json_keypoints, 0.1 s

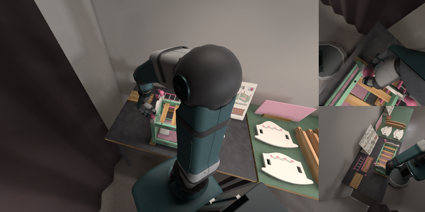R 388 -9 340, -44 -41 -80, 58 55 -60, 23, tips 15 28 125, 21 66 125, 3 65 125. Base. Camera 9 138 895, 57 -29 -77, -45 -89 0
{"arm": {"points": [440.7, 40.2, 435.5, 375.3, -21.0, 352.9, 400.0, 2.4, 327.0], "thumb": [14.7, 27.9, 124.6], "index": [21.4, 65.9, 125.1], "middle": [3.5, 65.4, 125.3]}, "base": [0.0, 0.0, 0.000]}

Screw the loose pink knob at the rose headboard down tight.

{"arm": {"points": [458.5, 7.2, 435.8, 377.6, -12.3, 348.2, 399.3, -7.2, 331.5], "thumb": [16.6, 44.1, 120.3], "index": [20.9, 57.8, 123.0], "middle": [3.9, 59.4, 123.3]}, "base": [0.1, 0.0, 0.000]}
